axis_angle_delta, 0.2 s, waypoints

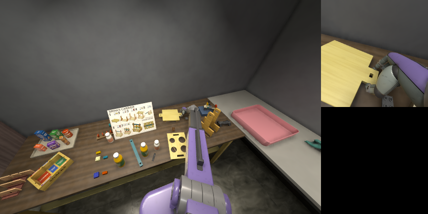R 756 -333 29, 11 33 -94, 95 -32 -1, 20, tips 17 18 122, 19 73 123, 7 33 70, -8 28 65, -17 31 57. Base. Camera 36 143 897, 70 -23 -67, -31 -95 0

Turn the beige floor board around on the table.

position: 0.0 0.0 0.0; rotation: -0.52 -0.17 -0.83 0.2; gripper: 0.5; thumb: 0.5 3.3 -1.2; index: 0.1 -3.5 -1.1; middle: 0.0 0.0 0.0; ring: 0.0 0.0 -0.1; little: 0.1 0.0 0.1
base: 0.0 0.0 0.0
